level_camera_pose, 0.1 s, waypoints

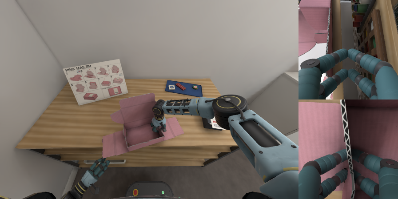R 61 672 336, 1 100 -6, -94 -1 -33, 0, tips 19 -3 128, 19 9 128, -19 6 127, -19 -7 127. L -265 720 148, 57 10 82, -6 100 -8, 0, tips 19 6 130, 19 -7 130, -19 -7 130, -19 6 130. Base. Head 0 48. Camera 1487, 0 74 67, 100 0 0
R515668334501600494406499467000t500500500i500500500m500500500r500500500 L434680287557510582494600492000t500500500i500500500m500500500r500500500 B500500500 E500500

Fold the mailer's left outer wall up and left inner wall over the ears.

R516670334502600492405499468000t500519488i500470479m500470478r500531477 L435679297556510582494600492000t500499499i500503499m500502499r500497498 E501500
